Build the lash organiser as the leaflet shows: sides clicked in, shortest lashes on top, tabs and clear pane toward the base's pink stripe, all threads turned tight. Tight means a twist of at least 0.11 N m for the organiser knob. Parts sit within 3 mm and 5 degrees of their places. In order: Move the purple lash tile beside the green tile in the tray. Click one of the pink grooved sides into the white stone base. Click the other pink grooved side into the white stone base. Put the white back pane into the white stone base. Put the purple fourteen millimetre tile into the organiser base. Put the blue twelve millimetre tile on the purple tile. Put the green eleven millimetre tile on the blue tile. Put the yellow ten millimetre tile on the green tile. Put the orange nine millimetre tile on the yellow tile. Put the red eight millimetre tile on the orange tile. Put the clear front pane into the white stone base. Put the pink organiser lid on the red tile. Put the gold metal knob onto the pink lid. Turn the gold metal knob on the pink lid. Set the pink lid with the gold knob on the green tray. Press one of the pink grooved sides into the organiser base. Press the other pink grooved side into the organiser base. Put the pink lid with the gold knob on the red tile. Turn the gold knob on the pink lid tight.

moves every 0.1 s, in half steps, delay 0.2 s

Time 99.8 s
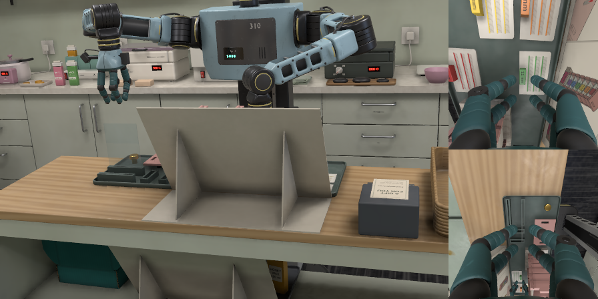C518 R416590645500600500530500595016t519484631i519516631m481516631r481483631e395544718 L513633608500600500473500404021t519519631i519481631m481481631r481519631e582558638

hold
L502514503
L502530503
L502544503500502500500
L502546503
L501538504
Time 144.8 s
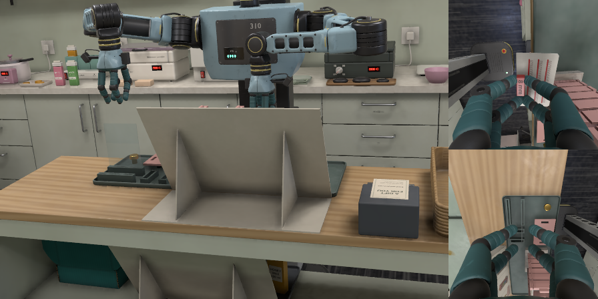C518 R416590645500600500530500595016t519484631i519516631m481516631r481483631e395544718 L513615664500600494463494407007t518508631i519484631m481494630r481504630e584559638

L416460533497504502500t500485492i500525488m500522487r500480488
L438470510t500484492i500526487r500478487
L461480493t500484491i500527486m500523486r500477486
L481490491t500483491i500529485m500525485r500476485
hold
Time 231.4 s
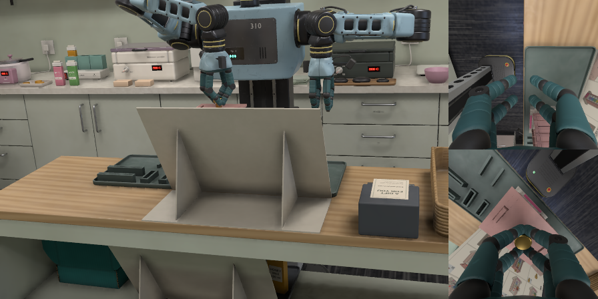C518 R487595640500600500597500526000t520497630i519506631m481505631r481495631e431523690 L558604640500600500469500405020t519518631i519482631m481483631r481517631e628558669

R500500503500546500500
hold
hold
hold
Rt499527480i500460465m500459464r500541464
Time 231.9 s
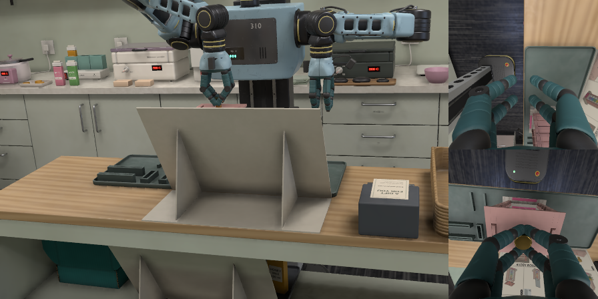C518 R487595640500600500597500477000t520497630i519506631m481505631r481495631e432521691 L558604640500600500469500405020t519518631i519482631m481483631r481517631e628558669

Rt499519487i500469477m500468476r500531476
Rt499501497i500491493m500491493r500509493
Rt499488501i500508500m500510500r500490500
Rt499487501i500511500m500512500r500488500
Rt499488502m500512501
Ri500509501m500509501r500491501
Ri500503500m500503500r500497500
R497500502500494500500t500500501i500501500
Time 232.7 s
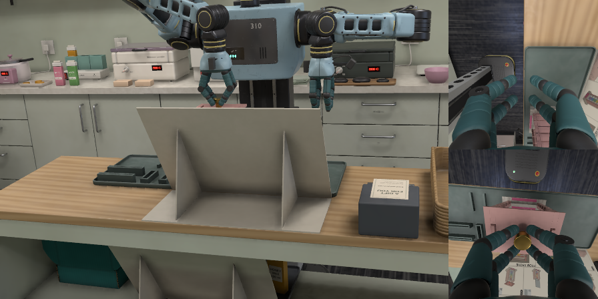C518 R487595640500600500597500477016t519484631i519515631m481515631r481484631e432521691 L558604640500600500469500405020t519518631i519482631m481483631r481517631e628558669

R497500502500456500500t500501500e496506498
R498500504500414500500t500501500
R500498503500384500500
R500498503500372500500
R498498501500370500500
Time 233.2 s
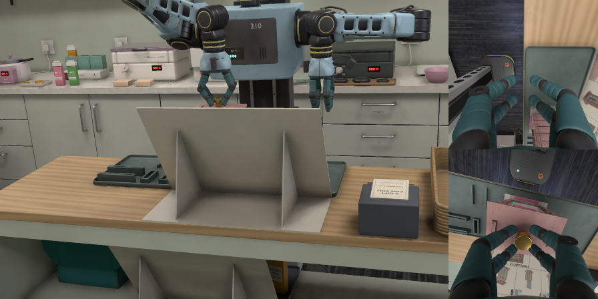C518 R487595640499600500598500517019t518483631i519518631m481517631r481483631e431523690 L558604640500600500469500405020t519518631i519482631m481483631r481517631e628558669

R498500504500368500500
R500500503500368500500
R498500504500368500500
R498498504500370500500e491524491
R498498504500370500500
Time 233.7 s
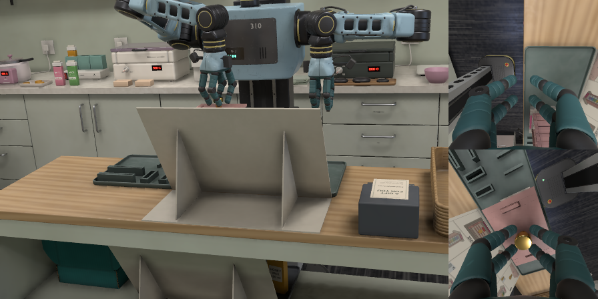C518 R487595640500600500540500592019t518483631i519518631m481517631r481483631e428530688 L558604640500600500469500405020t519518631i519482631m481483631r481517631e628558669

R500498503500370500500
R500500503500368500500
R498500501500368500500e495520493
R498500501500368500500
R497500502500370500500
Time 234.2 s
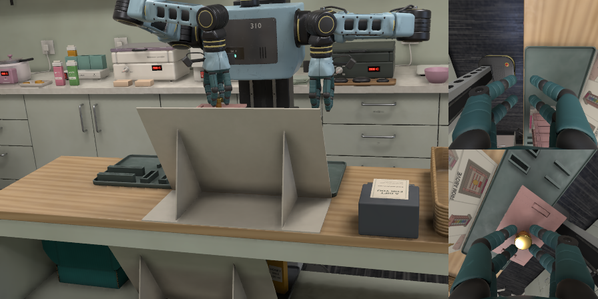C518 R487595640499600500454500589019t518483631i519518631m481517631r481483631e426534686 L558604640500600500469500405020t519518631i519482631m481483631r481517631e628558669

R498498504502370499500
R498498504500368497500
R500498503499368498500
R500500503499368498500e498514497
R500500503500370500500
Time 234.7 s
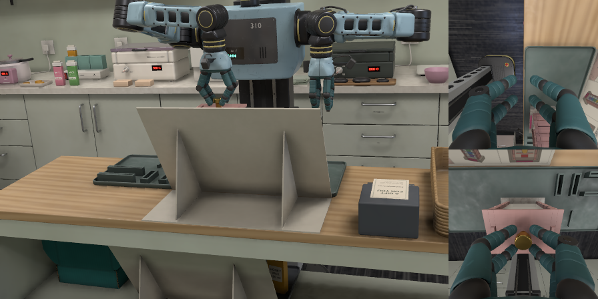C518 R487595640500600500401500511019t518483631i519518631m481517631r481483631e425539685 L558604640500600500469500405020t519518631i519482631m481483631r481517631e628558669

R500500503500370500500
R500498503500368500500
R497500502500368500500
R498498504500368500500
R498500504500368500500
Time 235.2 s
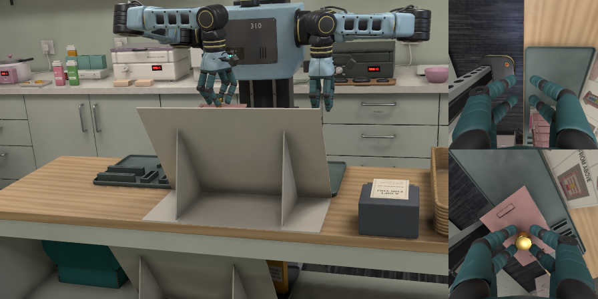C518 R487595640500600500436500423019t518483631i519518631m481517631r481483631e424542684 L558604640500600500469500405020t519518631i519482631m481483631r481517631e628558669

R500498503500368500500e500510497
R500500503500370500500
R498500501500376500500
R498500501500412500500
hold
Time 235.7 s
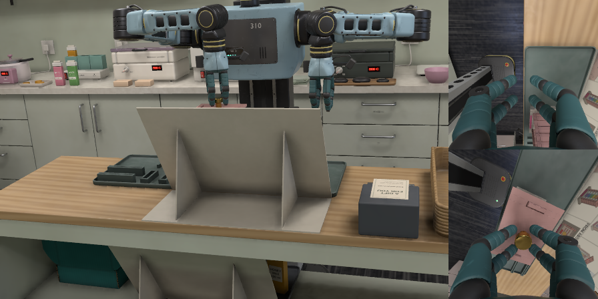C518 R487595640500600500528500404019t518483631i519518631m481517631r481483631e424545684 L558604640500600500469500405020t519518631i519482631m481483631r481517631e628558669

R498498504
hold
hold
Rt500506499i500496500m500495500r500504500
hold
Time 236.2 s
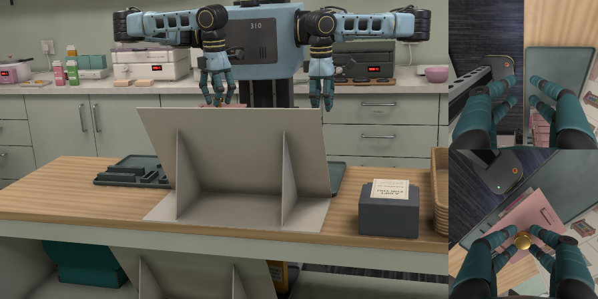C518 R487595640500600500555500416018t518483631i519518631m481517631r481483631e424546684 L558604640500600500469500405020t519518631i519482631m481483631r481517631e628558669

Rt500505500r500504500
R500500503t500504500i500496500m500495500r500504500
Rt500504500i500496500m500495500r500504500
Rt500505500i500496500m500495500r500504500
Rt500499500i500496500m500499500r500504500
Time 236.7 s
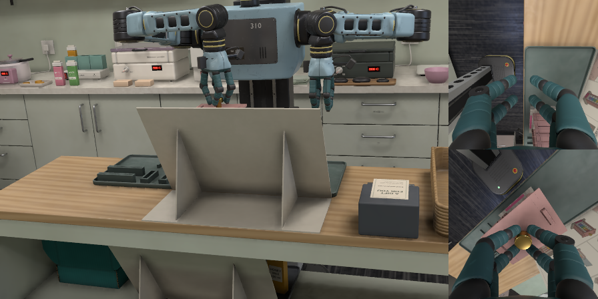C518 R487595640500600500555500416006t518490631i519512631m481511631r481488631e424546684 L558604640500600500469500405020t519518631i519482631m481483631r481517631e628558669

Ri500496500m500501500r500505500
Ri500496501r500499500
Rt500501500i500499500m500498499r500502499
Rt500513494i500483491m500480490r500518490
Rt500522488i500471480m500468480r500531480
R498500504500506500500t500521488i500470479m500469479r500531479
R498498504500544500500i500473481m500472481r500528481
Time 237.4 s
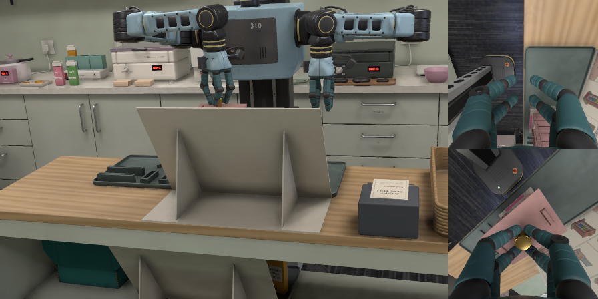C518 R487595640500600500555500416000t519493630i519506630m481506630r481493630e424546684 L558604640500600500469500405020t519518631i519482631m481483631r481517631e628558669

R498498504500588500500
R500498503500620500500t499500502i500499502m500499502r500500502
R500498503500630500500r500501502e502484503
R500498503499632498500
R500502503499634498500t500506497i500488495m500489495r500511495
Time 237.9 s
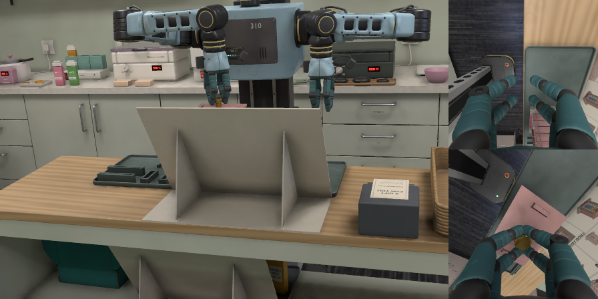C518 R486595640500600501497500400000t519494631i519507631m481506631r481493631e424544684 L558604640500600500469500405020t519518631i519482631m481483631r481517631e628558669

R500502503500634500500t500519489i500471481m500471481r500528482
R500502503500634500500t500528480i500459465m500459465r500540466
R500502503498634501500t499529480i500459463m500458463r500541464e502482503
R500502503498634501500
R500500503500636500500t499527481
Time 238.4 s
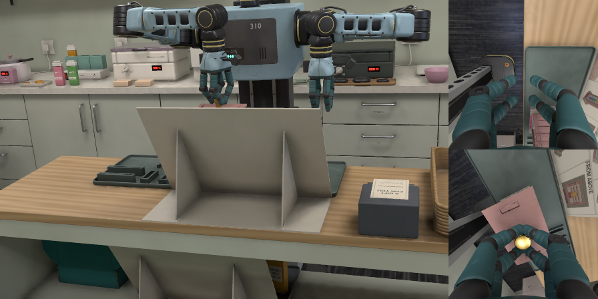C518 R486595640500600501420500440000t519496629i519505631m481505631r481495631e424541685 L558604640500600500469500405020t519518631i519482631m481483631r481517631e628558669

R500500503500636500500m500460464
R500502503500634500500e503482505
R500502503498634501500
R500502503498634501500
R498502501500634500500
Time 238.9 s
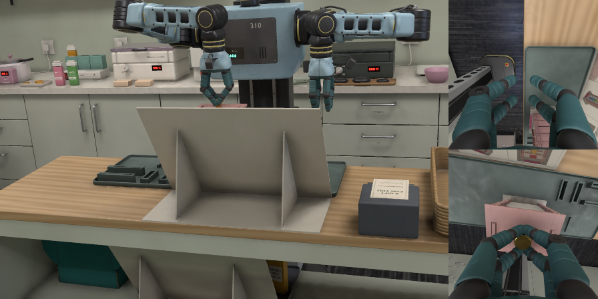C518 R487595640500600500407500536000t519496629i519505631m481505631r481495631e425537686 L558604640500600500469500405020t519518631i519482631m481483631r481517631e628558669

R498502501500634500500e506480505
R498502501500634500500
R498502501500634500500
R498502501500634500500
R497502502500636500500e512474506
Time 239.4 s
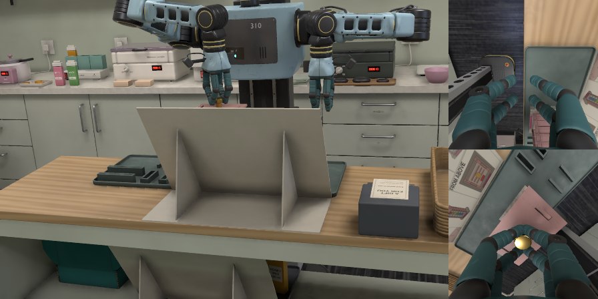C518 R487595640500600500491500600000t519496629i519505631m481505631r481495631e426532687 L558604640500600500469500405020t519518631i519482631m481483631r481517631e628558669

R497502502500636500500
R497502502500634500500
R497502502500634500500
R498502504501634502500r500539465
R497502502501628502500
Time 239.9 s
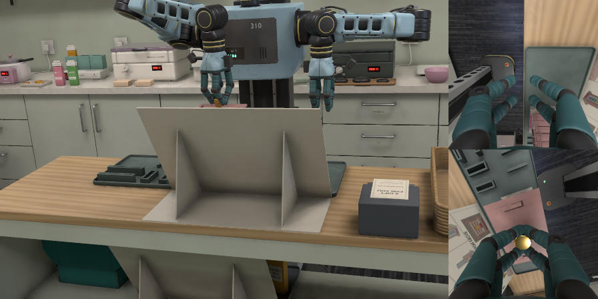C518 R487595640500600500579500561000t519496629i519505631m481505631r481496630e429527689 L558604640500600500469500405020t519518631i519482631m481483631r481517631e628558669

R497500502500592500500
hold
Rm500458463r500537466
R493502505500504500500
R495502503
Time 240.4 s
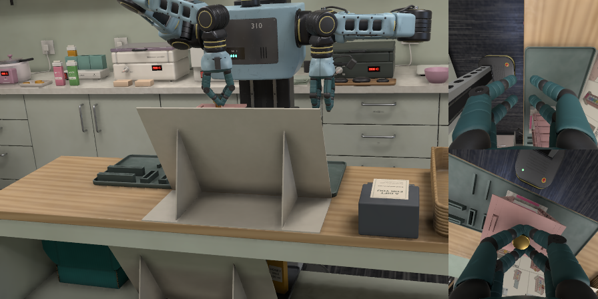C518 R487595640500600500600500506000t520496629i519505631m481506631r481497630e430523690 L558604640500600500469500405020t519518631i519482631m481483631r481517631e628558669

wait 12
Rt499521486i500466473m500464472r500531475
Rt499505496i500486490m500485490r500511492
Rt499490501i500508499m500506498r500490500
Rt499488502i500512501m500510500r500486502
Rt499488502i500511501r500485502
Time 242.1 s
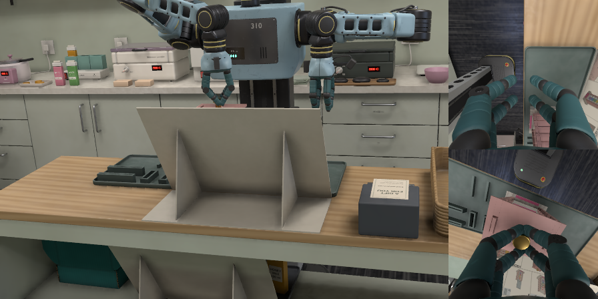C518 R487596640500600500600500505000t520494629i519506630m481508631r481497629e431523690 L558604640500600500469500405020t519518631i519482631m481483631r481517631e628558669

Rt499490502r500485503
Rt498493502r500486503
R496502501500496500500t498495501r500487502
R497500502500462500500t498497501
R500498503500418500500t500501500r500501500
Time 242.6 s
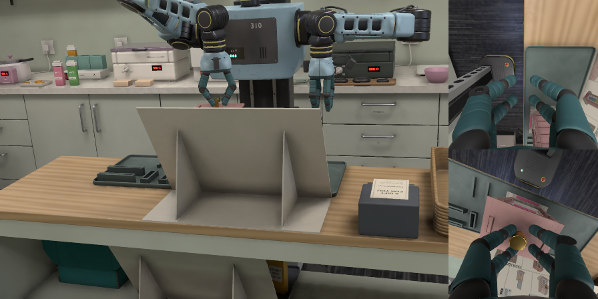C518 R486596640500600500600500505020t518481631i519517631m481516631r481480631e431524690 L558604640500600500469500405020t519518631i519482631m481483631r481517631e628558669

R501496504500382500500t501503500r500505500e491520491
R500498503500366500500
R498498501499362498500r500504500
R497500502500364500500
R498498504500398500500
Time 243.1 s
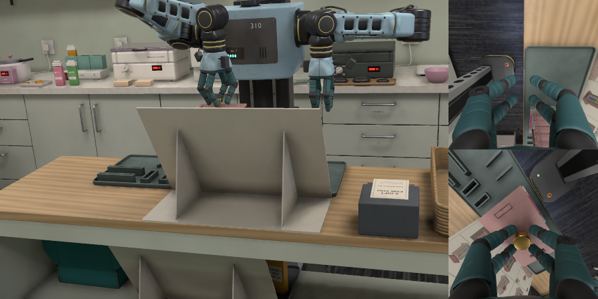C518 R487595640500600500566500575018t519483631i519517631m481516631r481482631e428528688 L558604640500600500469500405020t519518631i519482631m481483631r481517631e628558669

R500496503
R500496503500480500500
R500496503
hold
hold
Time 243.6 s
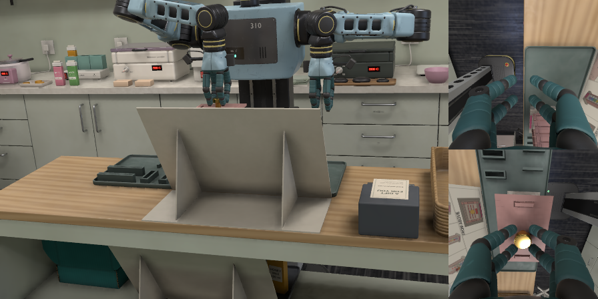C518 R487595640500600501526500596018t519483631i519517631m481516631r481483631e427530687 L558604640500600500469500405020t519518631i519482631m481483631r481517631e628558669

hold
Rt500506500i500495500m500495500r500506500
hold
Rt500506500m500495500r500506500
Rt500506500i500495500m500495500r500506500
Rt500501500i500495500m500495500r500506500
Ri500495500m500495500r500506500
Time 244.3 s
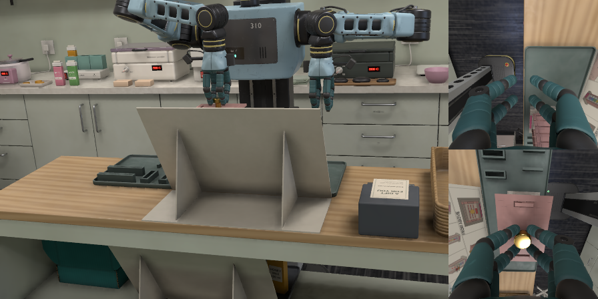C518 R487595640500600501527500596007t519489632i519512631m481511631r481489631e427530687 L558604640500600500469500405020t519518631i519482631m481483631r481517631e628558669

Ri500501500m500494500r500505500
Rt500511495i500487493m500486493r500514492
Rt500522489i500473483m500473483r500528482
Rt500524487i500468479m500470478r500532477
R498498504499516498500
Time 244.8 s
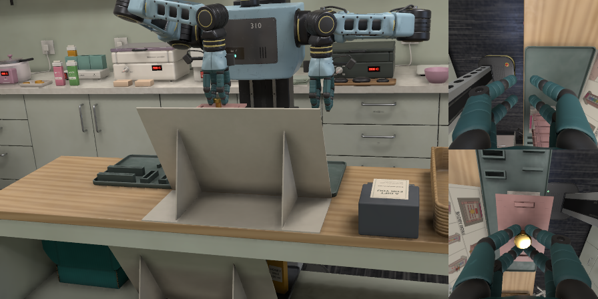C518 R487595640500600501527500596000t519493630i519507630m481506631r481494631e427530687 L558604640500600500469500405020t519518631i519482631m481483631r481517631e628558669

R498498504499558498500
R498500504498600501500i500472481
R500500503500626500500e516472508
R500500503500634500500
R497500502500636500500t499520488i500471479m500469477r500530477
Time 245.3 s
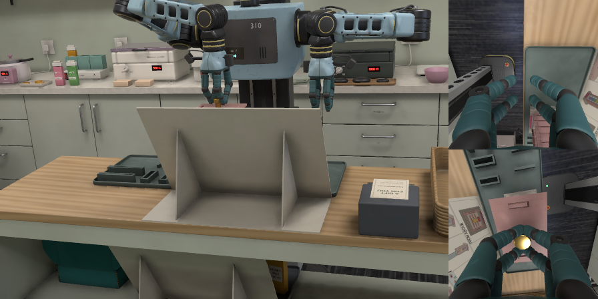C518 R487595640500600500560500580000t520496629i519505629m481505630r481496630e428528688 L558604640500600500469500405020t519518631i519482631m481483631r481517631e628558669

R494500502500620500500t499522486i500467476m500465473r500533473
R494500502500578500500t499525483i500464471m500462468r500536469
Rt499526482i500463469m500461466r500537466
Rt499525483i500464471m500462468r500536468
R500500503500502500500t499522486i500467475m500465473r500533473
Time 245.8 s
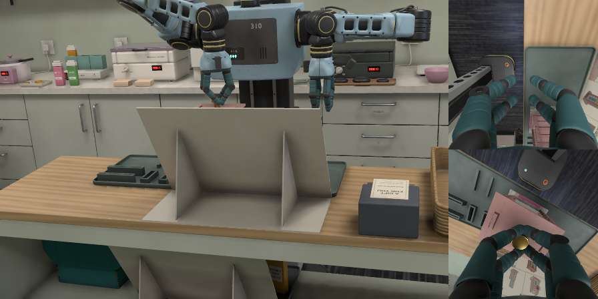C518 R486595640500600500600500509000t520496629i519505629m481506630r481497630e431523690 L558604640500600500469500405020t519518631i519482631m481483631r481517631e628558669

Ri500468475m500466473
Ri500467475m500465473
hold
Rt499525483i500464471m500462468r500536468
Rt499522486i500467475m500466473r500533473
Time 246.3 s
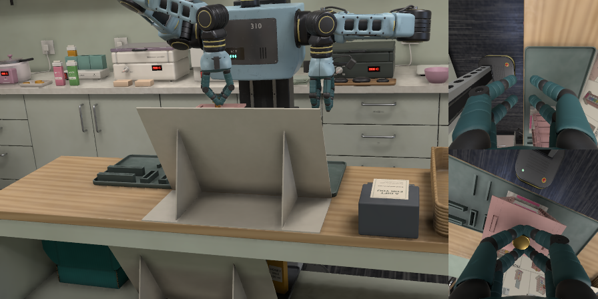C518 R487595640500600500600500508000t520496629i519505629m481506630r481496630e431523690 L558604640500600500469500405020t519518631i519482631m481483631r481517631e628558669

Rt499509494i500482489m500481487r500517488
Rt499493501i500503500m500503499r500495499
Rt499487502i500512502m500511501r500487501
Rr500488501
Rt499490502r500487502
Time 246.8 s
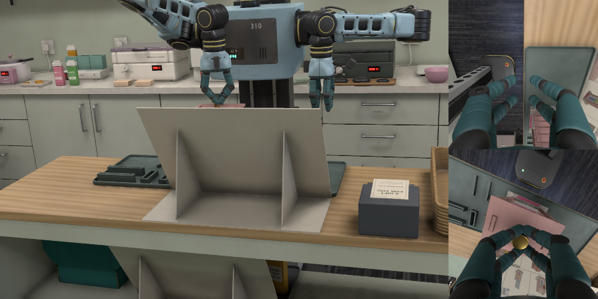C518 R487595640500600500600500508001t520491629i519508629m481508630r481493629e431523690 L558604640500600500469500405020t519518631i519482631m481483631r481517631e628558669

Rt499493501r500490502
Rt499497500r500494501
R500498503500478500500t500501500r500500501
R500498503500436500500m500501500r500502500
R500498503500398500500
